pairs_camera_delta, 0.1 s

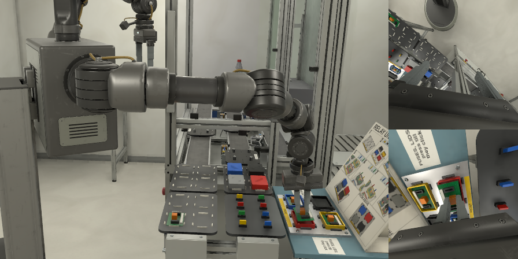R 328 238 1242, 9 94 32, -99 7 7, 15. L -186 -253 1532, -2 96 26, -45 -24 86, 110. Base. Camera 598, 2 -96 -26

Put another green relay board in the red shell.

R: position x=+0 y=+6 z=+2 grip=-15 | L: position x=+0 y=+0 z=+0 | base forward=+0 left=+0 turn_left=+0.0
